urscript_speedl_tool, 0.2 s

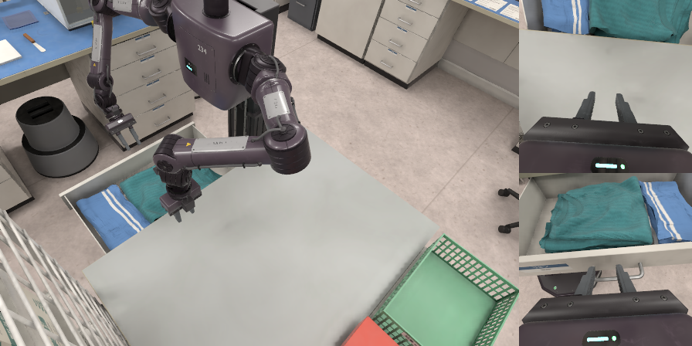R -457 1061 939, 49 70 -52, -72 0 -69, 38. L -170 904 526, 0 100 0, 73 0 69, 38. Base. Camera 1816, 5 79 61, 100 -7 0

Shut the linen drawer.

speedl(in_tool([-0.007, -0.004, 0.070, 0.00, 0.00, 0.00]), a=5) # right
rq_move(166) # right
speedl(in_tool([0.000, 0.000, 0.000, 0.00, 0.00, 0.00]), a=5) # left
rq_move(168) # left
set_base([0.000, 0.000, 0.00])
